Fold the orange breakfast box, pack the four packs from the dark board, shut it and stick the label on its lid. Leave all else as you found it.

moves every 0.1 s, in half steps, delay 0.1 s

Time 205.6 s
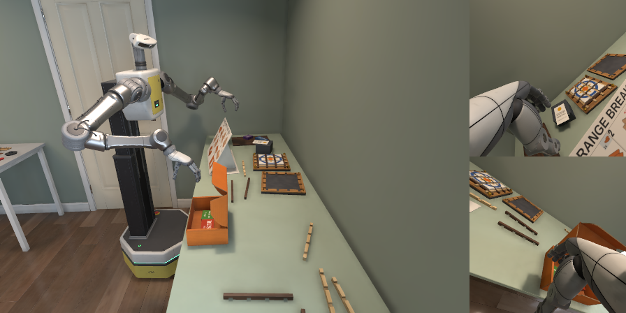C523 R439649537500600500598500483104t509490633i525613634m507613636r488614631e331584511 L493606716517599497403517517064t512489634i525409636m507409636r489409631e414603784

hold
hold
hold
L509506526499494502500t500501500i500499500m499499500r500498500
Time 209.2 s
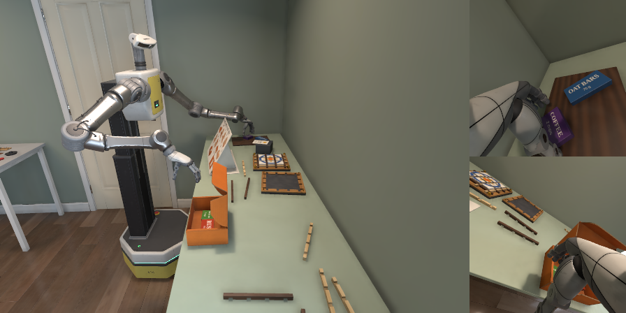C523 R439649537500600500598500483104t509490633i525613634m507613636r488614631e331584511 L528674783500600500428500431089t510502634i525397636m506396636r489396631e421617766

L497532500
L498518499
hold
hold
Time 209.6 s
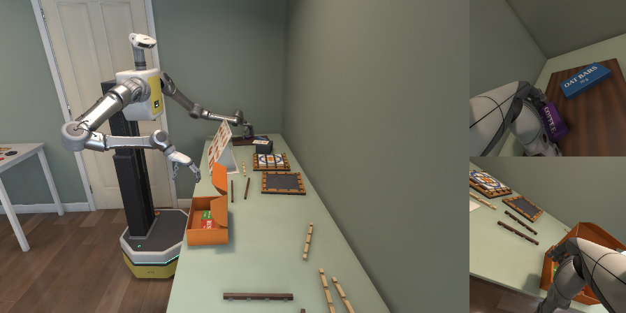C523 R439649537500600500598500483104t509490633i525613634m507613636r488614631e331584511 L528680783500600500428500431089t510502634i525397636m506396636r489396631e421618764

hold
Lt500497500i500502500m500503500r500503500
Lt501496500i500504500m500504500r500505500
Lt501496500m500504500
Lt501496500i500504500m500505500r500505500
Lt501496500i500504500m500505500r500505500
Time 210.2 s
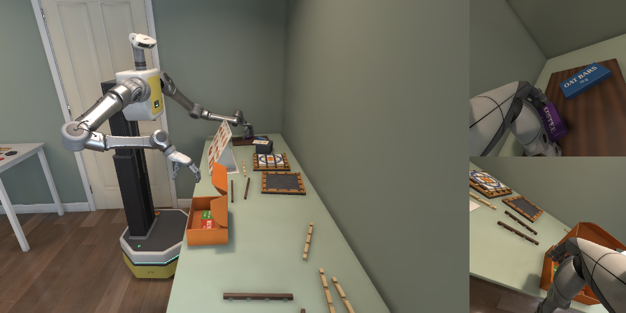C523 R439649537500600500598500483104t509490633i525613634m507613636r488614631e331584511 L528680783500600500428500431081t511498634i525401636m506400636r489400631e421618764

Lt501496500i500504500m500505500r500505500
Lt501496500i500504500m500505500r500505500
Lt501496500i500504500m500505500r500505500
Lt501496500i500504500m500505500r500505500
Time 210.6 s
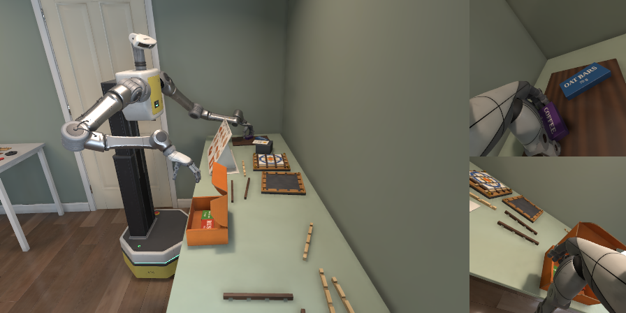C523 R439649537500600500598500483104t509490633i525613634m507613636r488614631e331584511 L528680783500600500428500431070t512493634i525406636m506407636r489407631e421618764

Lt500501500i500504500m500505500r500505500
Li500504500m500500499r499500500
Lt500496500i499500500m500500499r499500500
Lt501489500i500501500m500501500r500501500
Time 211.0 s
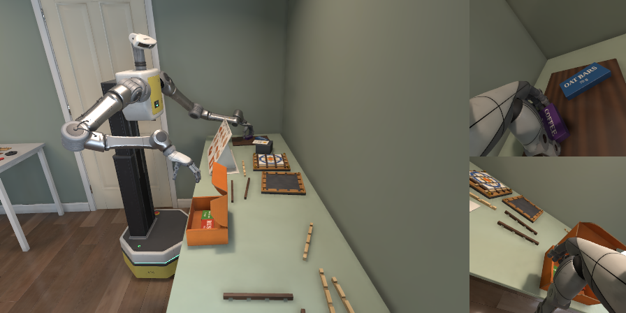C523 R439649537500600500598500483104t509490633i525613634m507613636r488614631e331584511 L528680783500600500428500431068t511494634i525410636m506410636r489411631e421618764

Lt501484500i500505500m500504500
Lt501486500i500507500
Lt501487499i499508499m500506499
Lt500487499r500503500
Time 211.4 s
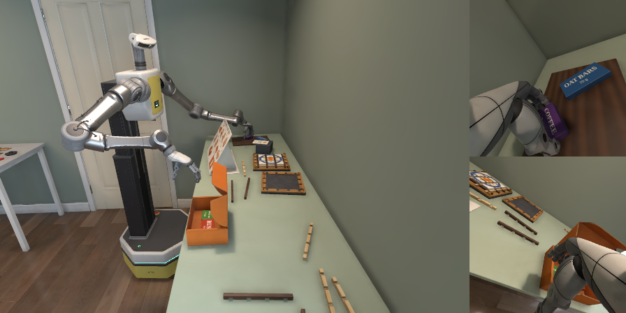C523 R439649537500600500598500483104t509490633i525613634m507613636r488614631e331584511 L528680783500600500428500431065t512490634i525409636m506409635r489409632e421618764

Lt500487499
L499486502t501486499
L497464500t501486499
L497436500t500486499e497482525
